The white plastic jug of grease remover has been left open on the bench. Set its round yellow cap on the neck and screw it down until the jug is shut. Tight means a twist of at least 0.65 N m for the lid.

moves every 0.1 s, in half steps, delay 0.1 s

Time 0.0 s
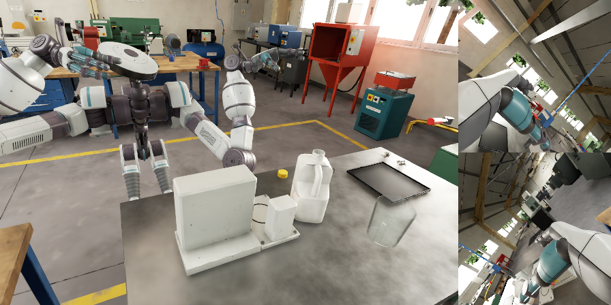C530 R410544452598518512512501401119t521486652i530630654m506630655e285611424 L563546522561503421424530442119t521513652i530370654m506370654e517646483

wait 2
L500498500
L500496500500500498500
L500494500e509504510
L500490502502500496500e517504517
L500488502504500494500e519504519
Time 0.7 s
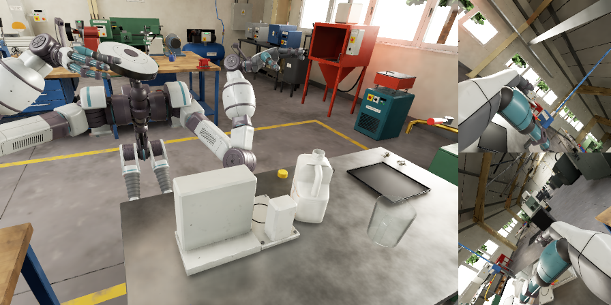C530 R410544452598518512512501401119t521486652i530630654m506630655e285611424 L563545522561502421424531442119t521513652i530370654m506370654e518646484

L498486502504498494500e519504519
L498484500502498494500e521504523
L496482500504500492500e527506527
L496480500504500490500e526506531
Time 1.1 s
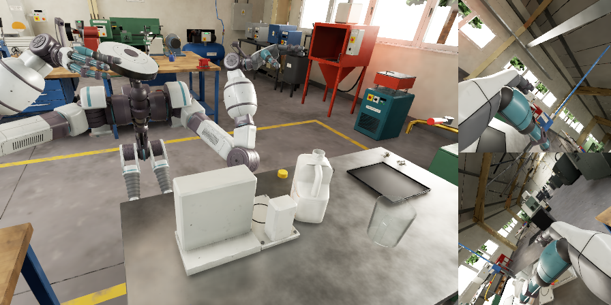C530 R410544452598518512512501401119t521486652i530630654m506630655e285611424 L563542523562502422426535442119t521513652i530370654m506370654e522647488

L496478502504500490500e530504536
L496476500506500490500e534504540
L494474496509500488500e536504546
L494474494509500488500e536504548
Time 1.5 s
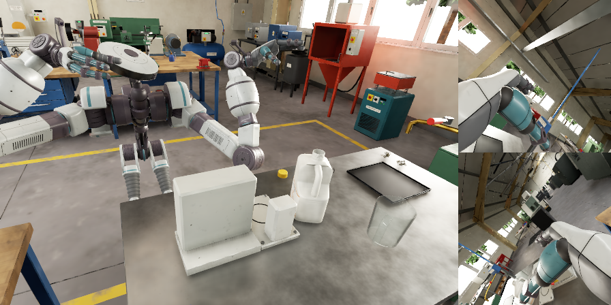C530 R410544452598518512512501401119t521486652i530630654m506630655e285611424 L562537522563501422429543444119t521513652i530370654m506370654e529647496

L494476494509502488500e537504552
L493476490511502489500e539502556
L493476488511502489500e539500562
L491478486513502489500e539500564
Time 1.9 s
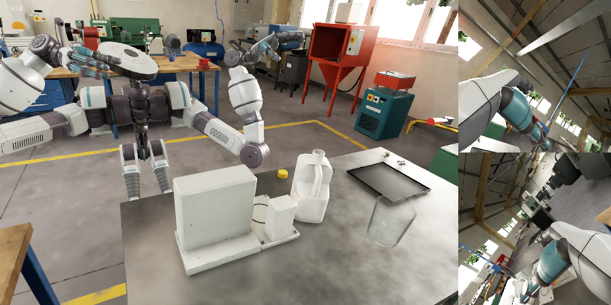C530 R410544452598518512512501401119t521486652i530630654m506630655e285611424 L561531521563502422433553448119t521513652i530370654m506370654e537648507

L491480484513502489500e537498568
L491482482515502489500e537496570
L493484478516504491500e538494576
L493486476516504491500e536490578
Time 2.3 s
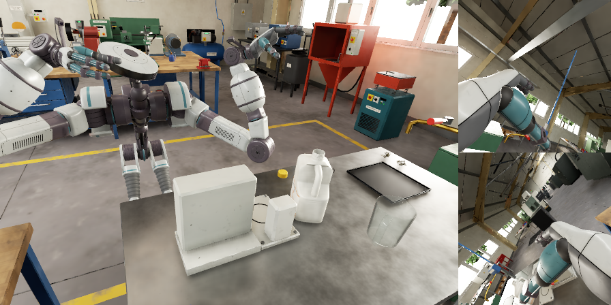C530 R410544452598518512512501401119t521486652i530630654m506630655e285611424 L559527517562505422437563454119t521513652i530370654m506370654e546647521

L493490476516504491500e532488580
L493494472518504491500e530488584
L495498470518504493500e526482585
L495502470520504495500e526478587
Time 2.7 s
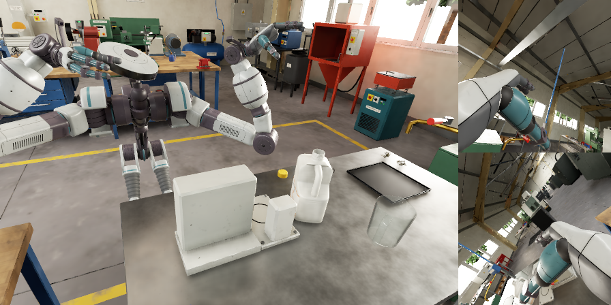C530 R410544452598518512512501401119t521486652i530630654m506630655e285611424 L557525512562511422441572464119t521513652i530370654m506370654e553645539

L497508470520504497500e524478591
L499512470522504497500e520474591
L504516468522504499500e516470589
L505520470522502501500e512464587
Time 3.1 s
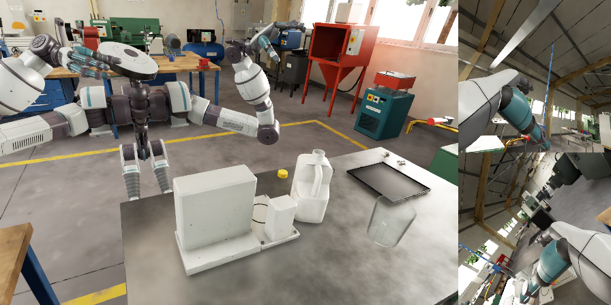C530 R410544452598518512512501401119t521486652i530630654m506630655e285611424 L557527505561521423443579477119t521514652i530370654m506370654e558639558

L507524472522502501500e508464588
L509528474522502503500e504460588
L511530479522500505500e502456586
L513534481522500505500e496452584
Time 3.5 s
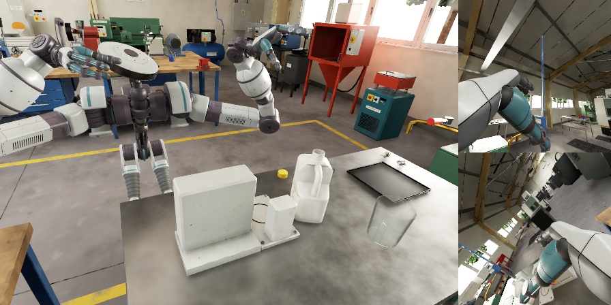C530 R410544452598518512512501401119t521486652i530630654m506630655e285611424 L558532499560534427442581490119t521514652i530370654m506370654e560632577

L515536485522500507500e494454582
L519538489522498509500e490448580
L518538491522496509500e488446574
L520538495520496509500e484448571
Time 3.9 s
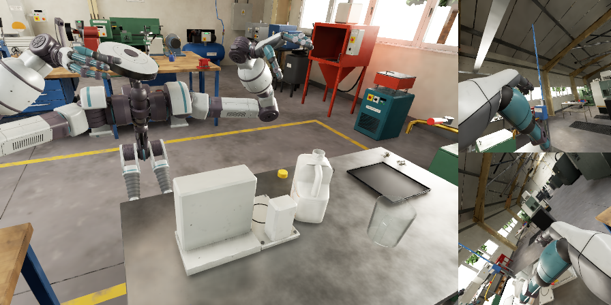C530 R410544452598518512512501401119t521486652i530630654m506630655e285611424 L561540495559548435438578502119t521514652i530370654m506370654e559621594

L520540499519496511500e482446571
L520540503517494511500e479442567
L520538507515494511500e479440561
L522538509515492511500e473442557
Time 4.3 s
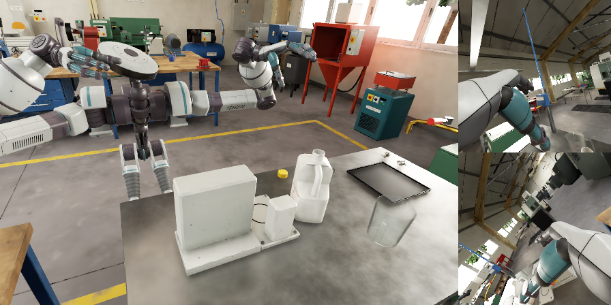C530 R410544452598518512512501401119t521486652i530630654m506630655e285611424 L566549495557561445432573510119t521514652i530370654m506370654e555609609

L521536515515492511500e471442553
L519536515515492513500e474448547
L519530519513492513500e472448543
L519530519511490511500e472450539
